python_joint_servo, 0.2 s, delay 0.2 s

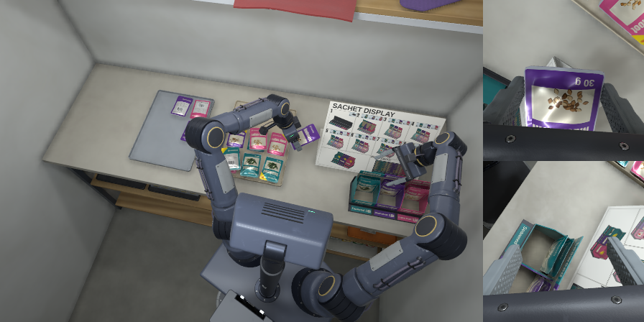R joints 2 40 9 62 6 94 39, 518 -131 241, -29 49 -82, 55 79 28, 90. L joints 22 21 24 98 -10 54 -36, 487 207 180, 15 -34 -93, 65 74 -16, 79. Torso joints 533. Base. Camera -139 -43 1305, 34 30 -89, 57 -82 -5
right.servo_j([0.027, 0.699, 0.155, 1.090, 0.112, 1.636, 0.682])
right.gripper.move(0.090)
left.servo_j([0.382, 0.371, 0.415, 1.708, -0.180, 0.942, -0.632])
left.gripper.move(0.079)
torso.move(0.533)
base.move(0.000, 0.000, 0.000)

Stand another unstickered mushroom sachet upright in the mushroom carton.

right.servo_j([-0.012, 0.728, 0.164, 1.163, 0.454, 1.562, 1.183])
left.servo_j([0.315, 0.345, 0.562, 1.833, -0.133, 0.793, -0.817])
left.gripper.move(0.074)
